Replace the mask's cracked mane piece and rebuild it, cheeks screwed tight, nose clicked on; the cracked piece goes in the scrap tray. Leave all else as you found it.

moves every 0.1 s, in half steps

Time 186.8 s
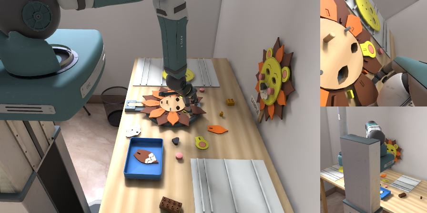C539 R538664454529595488540499592038t516510624i515581626m507545562e501528419

Rt500492500i500509500m500499504
Rt500492500i500507500m500498507
Rt500495500i500503500m500499508
Rt499500500m500499507
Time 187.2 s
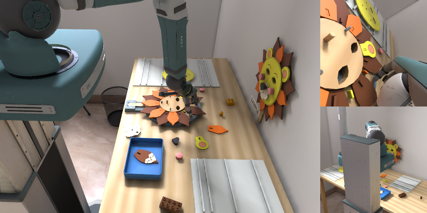C539 R538664454529595488540499592049t516502625i515588626m507544570e501528419

R500492500t500502500m500500505
R500484500t500503500
R500474500
R500466500t500501500m500500501
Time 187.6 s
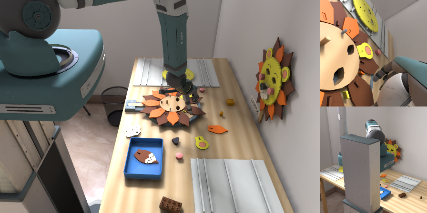C539 R538661454529595489540499592046t515505624i515588626m507543574e501525419

R500474500
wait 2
R500500500
Rt500499500i500502500
Rt500494500i500507500
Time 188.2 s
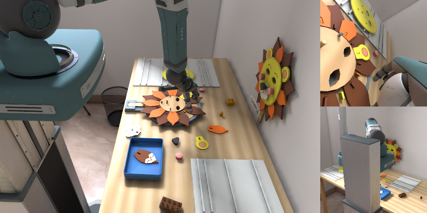C539 R538658454529595489540499592047t515505624i515589626m507543574e500522419

Rt500488500i500513499
Rt500485499i500514498
Rt500488498i500510498
hold
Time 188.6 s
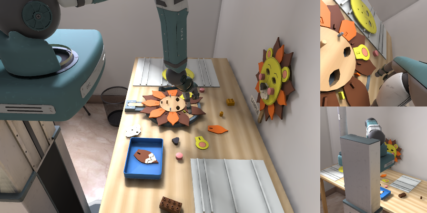C539 R538658454529595489540499592070t515489623i515605624m507543574e500522419

Rt500498499
hold
hold
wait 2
R508478493t500510502i500490502
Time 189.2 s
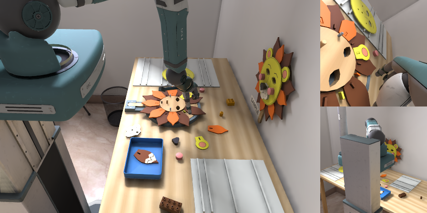C539 R538658454529595489540499592071t515488623i515605624m507543574e500522419

R518462485498504499500t500517500i500483500
R539468464499506497500t500517497i500485497
R558488443499510495500t500512492i500488490
R569500427497512494500i500495492
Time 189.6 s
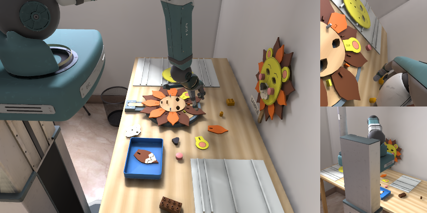C539 R545653448531594486544499590043t515507621i515586621m507543574e504517414

R571502421495512493500t500503495i500497493
R565510418495512493500t500504498i500498500
R561522422495512493500t500512497i501490499m500500498
R542544446t499501497i500500499m499500500
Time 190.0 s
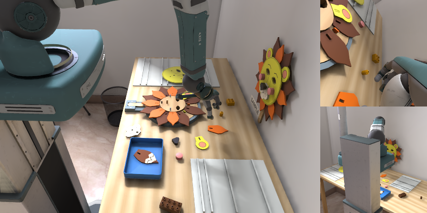C539 R559655432534592481551499586034t515513615i515581616m507543574e511520404

R521562471499504497500t500498498m500500501
R507562488m500500501
R500550496
R498526499500500500500
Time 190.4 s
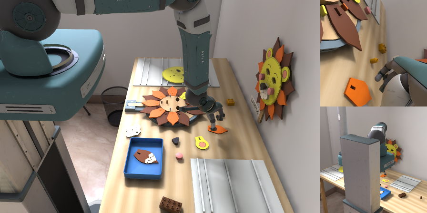C539 R562667428534592479553499585037t515511613i515583614m506543574e513532402

R498510499
R500500500
hold
hold
hold
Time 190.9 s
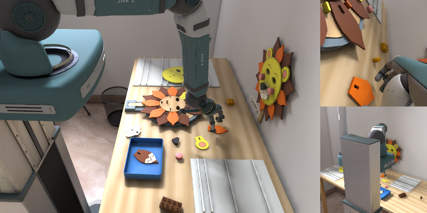C539 R562668428534592479553499585037t515511613i515583614m506543574e513533402

R501510498499498497500
R503518499498496496500
R501520498
R502514501
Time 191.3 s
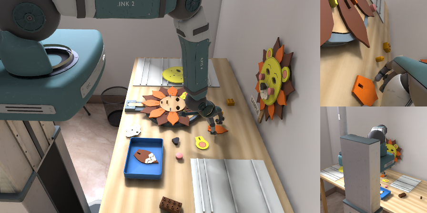C539 R562671428536591479552499586037t515511613i515583614m506543574e513536402

R500514500
R500510500
hold
hold
R503510499t501505494i501495493
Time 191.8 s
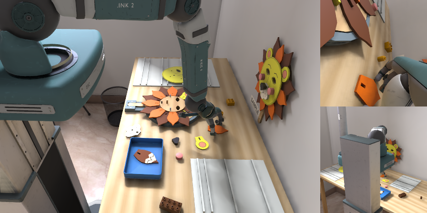C539 R562672428536591479552500586037t515511613i515583614m506543574e513537402

R504512498
R504512498t502505495i501495495
R502506501t501504498i500495499
R500504500t501505499
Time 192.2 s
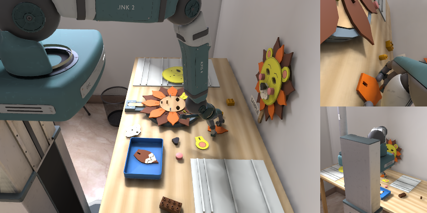C539 R563674427536591479552499586029t515517607i516578607m506543574e513539402

Rt500501500i500499500
R498504499500500500500t500503500i500497499m500500498
Rm500500497
R501502498t501504499i501495499m500500497
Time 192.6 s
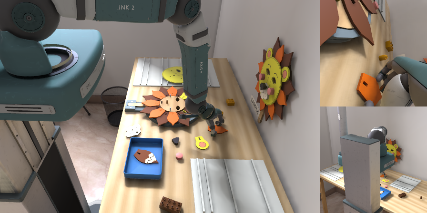C539 R563674428536591479552499586028t515518607i516577607m506543572e513539402

R501500498m500500497
R501496498
R500494500
R500494500
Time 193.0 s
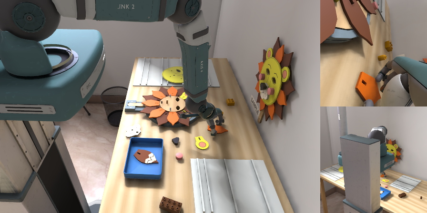C539 R563673428536591479552499586027t516518607i516577607m506543570e513538402

R500494500t500504499i501494499m500500498
R501490498
R501488498t500505499i501493498m500500497
R500486500t500506499i501492498m500501498
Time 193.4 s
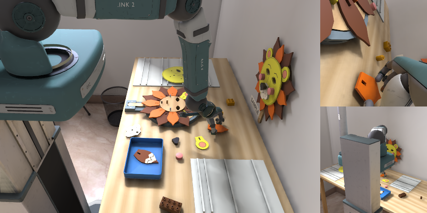C539 R563671427536591479552499586027t516518607i517577608m506544567e514537402

R500482500
R500480500t500508498i501491497m500501498
R500480500
R500486500t501510498i501490497m500500498
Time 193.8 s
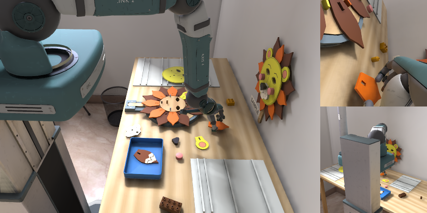C539 R563667428536591479552499586027t516518607i516576608m506545565e514533402

hold
hold
hold
R501474498m500501499
R499448502
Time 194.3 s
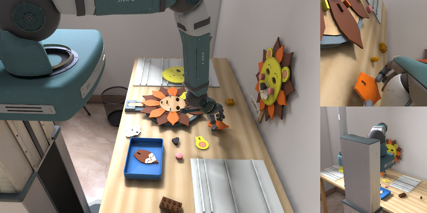C539 R563665427536591479552499586027t516518607i516576608m506545564e514530402

R492434518502498501500
R482438540502496504500
R470458566503492506500
R460482583503488506500
